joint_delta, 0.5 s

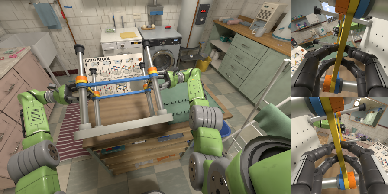R joints 23 26 65 1 152 -148 44, 589 -158 274, 0 100 0, 95 0 32, 5, tips 17 -13 147, 18 8 146, -18 14 147, -18 -7 145. L joints 22 24 57 18 152 -146 49, 592 147 275, -1 -100 0, -95 1 -32, 5, tips 17 13 146, 18 -8 145, -18 -14 146, -18 7 145. Torso joints 667. Base. Head -13 46. Camera 116 -19 675, 67 -16 -72, -23 -97 0

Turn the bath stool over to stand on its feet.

R501495504495494504829495t502535478i500462472m500454468r500535473 L501496508486497501829495t501467480i499535475m500544469r499465475 T493 B500500500
